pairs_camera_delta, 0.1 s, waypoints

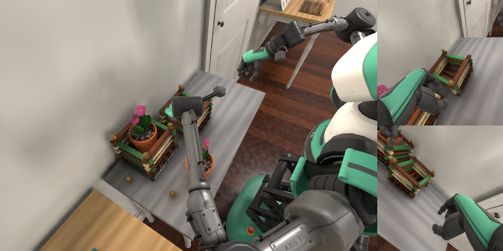R 241 -201 801, 0 61 79, -91 -32 25, 15, tips 15 26 124, 15 68 126, 6 43 74, -10 40 66, -22 39 60. L -3 -13 675, 18 56 81, 45 68 -58, 15, tips 15 -25 124, 16 -68 126, 7 -44 74, -10 -40 66, -21 -39 59. Base. Camera 1514, 0 -61 -79

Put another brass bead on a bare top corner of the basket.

R: position x=+0 y=+0 z=+0 rotation rx=+0.1 ry=+0.0 rz=+0.0 grip=+1 thumb thumb_x=+0 thumb_y=+0 thumb_z=+0 index index_x=+0 index_y=+0 index_z=+0 middle middle_x=+0 middle_y=+0 middle_z=+0 ring ring_x=+0 ring_y=+1 ring_z=-1 little little_x=+0 little_y=+0 little_z=+0 | L: position x=-15 y=+45 z=-22 rotation rx=+0.3 ry=+1.7 rz=-1.1 grip=-1 thumb thumb_x=+0 thumb_y=+1 thumb_z=+0 index index_x=+0 index_y=+0 index_z=+0 middle middle_x=+0 middle_y=+0 middle_z=+0 ring ring_x=+0 ring_y=+0 ring_z=+0 little little_x=-1 little_y=+0 little_z=+0 | base forward=+0 left=+0 turn_left=+0.0
